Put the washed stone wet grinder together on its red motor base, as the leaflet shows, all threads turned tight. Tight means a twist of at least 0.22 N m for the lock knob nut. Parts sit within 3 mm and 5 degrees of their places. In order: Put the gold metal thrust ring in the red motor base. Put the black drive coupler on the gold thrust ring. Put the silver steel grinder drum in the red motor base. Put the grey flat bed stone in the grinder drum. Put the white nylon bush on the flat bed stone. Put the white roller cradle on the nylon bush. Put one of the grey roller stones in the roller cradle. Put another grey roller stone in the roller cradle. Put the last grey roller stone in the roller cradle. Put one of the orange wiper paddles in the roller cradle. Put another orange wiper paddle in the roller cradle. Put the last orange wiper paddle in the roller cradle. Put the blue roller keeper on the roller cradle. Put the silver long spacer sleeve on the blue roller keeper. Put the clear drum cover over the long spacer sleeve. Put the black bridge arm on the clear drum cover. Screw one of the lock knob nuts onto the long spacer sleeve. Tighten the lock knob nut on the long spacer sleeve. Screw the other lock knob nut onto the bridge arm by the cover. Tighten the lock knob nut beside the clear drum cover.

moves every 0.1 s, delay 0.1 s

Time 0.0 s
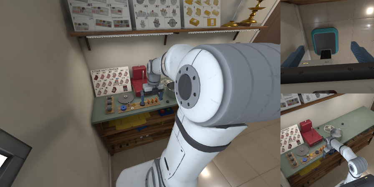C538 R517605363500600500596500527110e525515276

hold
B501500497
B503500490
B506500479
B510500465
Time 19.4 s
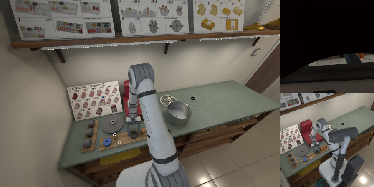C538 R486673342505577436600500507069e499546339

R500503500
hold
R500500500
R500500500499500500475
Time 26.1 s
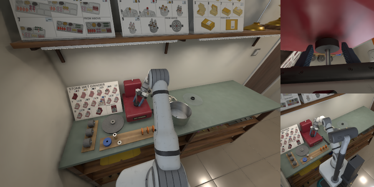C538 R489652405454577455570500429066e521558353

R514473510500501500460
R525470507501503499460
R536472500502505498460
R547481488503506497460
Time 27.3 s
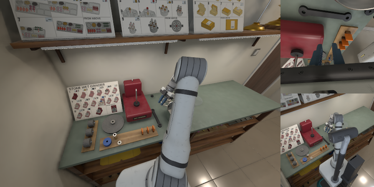C538 R542638388455586476548500412022e544536329

R555503471502509494500
R555502471501509495500
R554503472501508495500
R550504474501507495500
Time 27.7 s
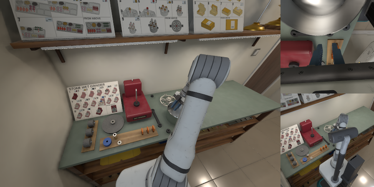C538 R566639376459590485534500406022e553532319

R544506477501505496500
R534509482500504497500
R524512487500503497500
R512512494
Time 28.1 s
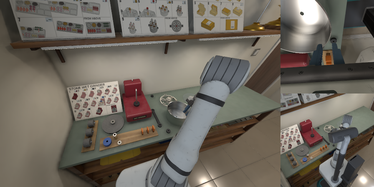C538 R584642366462592490526500403022e560532314

R503510498
R500506500
hold
hold
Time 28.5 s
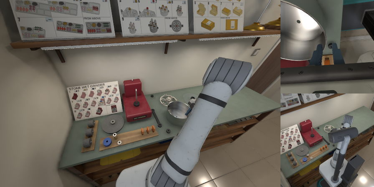C538 R588646364464593491525500403022e562533315

R499506501
R498512502
R499516502
R500518501
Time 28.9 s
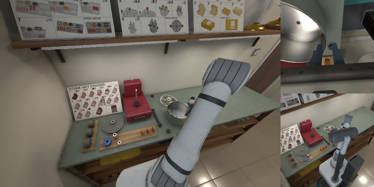C538 R587649364464593491525500403022e563534316

R500519500
R499519500
R500516500
R500512499
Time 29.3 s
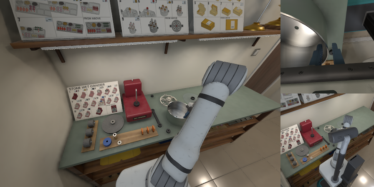C538 R587657365464593491525500403022e566537319

R500507499
R500503500
R500501500
hold
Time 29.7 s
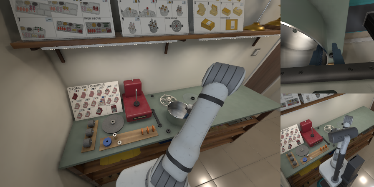C538 R587660365464593491525500403022e567539321

R500500500500500500478
hold
hold
hold
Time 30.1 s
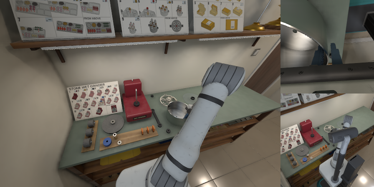C538 R587660365464593491525500403011e567539321

hold
hold
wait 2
R500494500
R500487500500500500500
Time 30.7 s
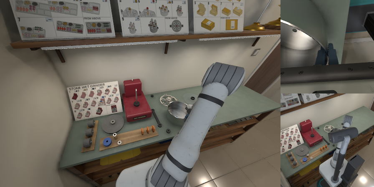C538 R587660365464593491525500403005e567539321

R500477501
R499469501
R497459501
R492454502
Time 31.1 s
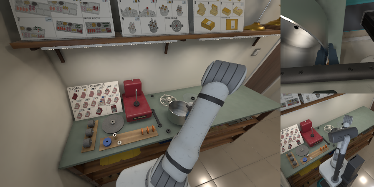C538 R587653364464593488525498403005e564536318

R485451504
R479451505503500501500
R474452506
R471454506
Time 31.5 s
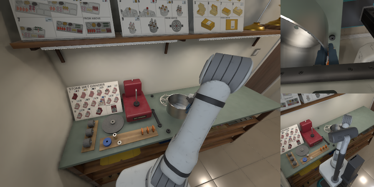C538 R581633366464593489525498403005e555528310

R467457507503500501500
R464459507
R462461507
R462462508503500501500
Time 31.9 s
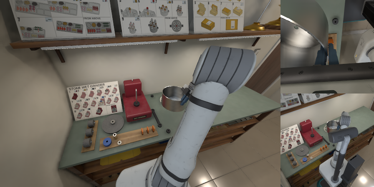C538 R567615368464593490525499403005e544522302

R461463508
R459465509504501501500
R457467509
R456468508
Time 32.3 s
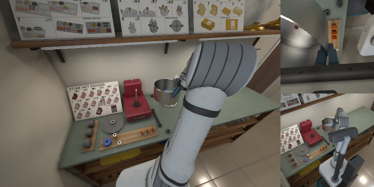C538 R549600371464593491525500403005e535518295

R456470509
R454473510503500502500
R453475510504500502500
R452478509
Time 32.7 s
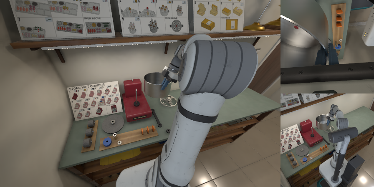C538 R530588375464593491525501403005e530517291

R451482509
R451487510
R454494510503500501500
R459502508
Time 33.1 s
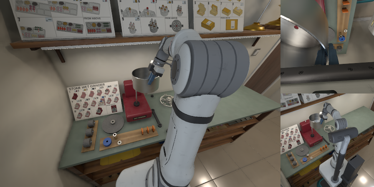C538 R509581379464593492525502403005e526517291

R472509506
R484514504
R494513503
R499509501
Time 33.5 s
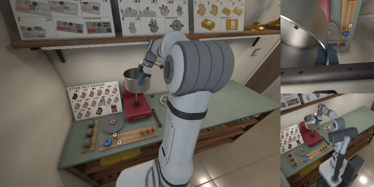C538 R495585381463593493525502403005e524517294

hold
R501499500
R501498500504500501500
hold
